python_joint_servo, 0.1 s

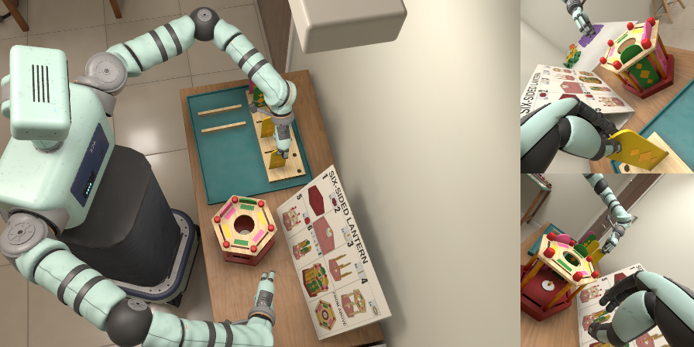R joints 103 45 -133 57 -135 -74 -89, 585 -162 199, -3 32 -95, 7 94 32, 25, tips 13 21 104, 18 58 105, 3 59 105. L joints 73 69 -72 89 126 -59 -21, 540 246 176, -3 6 -100, -46 89 7, 0, tips 12 -33 105, 21 -45 106, 5 -46 105. Torso joints 269. Base. Camera 601 -368 1439, -7 38 -92, 97 23 2
right.servo_j([1.791, 0.790, -2.329, 0.999, -2.356, -1.293, -1.561])
right.gripper.move(0.025)
right.move_thumb(0.013, 0.021, 0.104)
right.move_index(0.018, 0.058, 0.105)
right.move_middle(0.003, 0.059, 0.105)
left.servo_j([1.275, 1.211, -1.265, 1.546, 2.198, -1.038, -0.363])
left.gripper.move(0.000)
left.move_thumb(0.012, -0.033, 0.105)
left.move_index(0.021, -0.045, 0.106)
left.move_middle(0.005, -0.046, 0.105)
torso.move(0.269)
base.move(0.000, 0.000, 0.000)

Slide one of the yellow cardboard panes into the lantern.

right.servo_j([1.792, 0.791, -2.329, 1.001, -2.356, -1.292, -1.562])
right.move_middle(0.004, 0.059, 0.105)
left.servo_j([1.333, 1.246, -1.265, 1.586, 2.192, -1.059, -0.254])
left.move_thumb(0.013, -0.043, 0.102)
left.move_index(0.019, -0.039, 0.104)
left.move_middle(0.005, -0.043, 0.104)
